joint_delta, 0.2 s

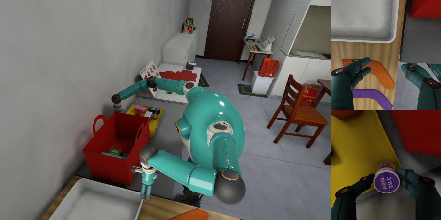R joints 83 63 -83 64 96 -71 -24, 574 -384 69, 0 0 -100, 74 68 0, 45, tips 0 -31 146, 12 30 147, -12 32 146. L joints 105 95 -89 124 -78 78 -65, 385 322 231, 0 0 -100, -40 -92 0, 68, tips 0 43 146, 12 -42 147, -12 -42 147. Torso joints 457. Base. Camera 410 779 986, -15 -81 -57, -99 16 3

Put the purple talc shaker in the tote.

R527525502532507472516485t500510498i500492498m500492498 L498499499500499499500501t500501500i500500500 B500500500
